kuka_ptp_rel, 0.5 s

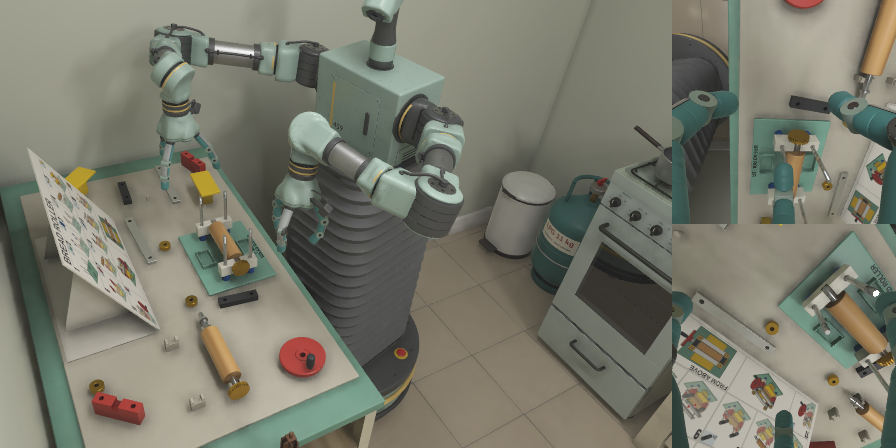R joints 97 41 -83 105 -125 124 112, 479 -200 1044, 0 0 -100, 0 100 0, 142, tips 0 -82 147, 71 41 147, -71 41 147. L joints 99 39 -84 123 -129 120 66, 437 158 1042, 17 4 -99, 90 39 17, 78, tips 0 47 147, 41 -24 147, -41 -24 147. Torso joints 367. Base. Camera 1075 843 1847, -58 -51 -63, -71 69 9

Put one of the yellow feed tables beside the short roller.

R: PTP_REL {A1 0.06, A2 -0.07, A3 0.05, A4 0.21, A5 -0.02, A6 0.09, A7 0.22}
L: PTP_REL {A1 0.01, A2 0.20, A3 0.07, A4 0.24, A5 0.03, A6 0.00, A7 0.06}
L: GRIP(78.0)
SET_base({forward 3.5, left -35.0, turn_left 5.81})
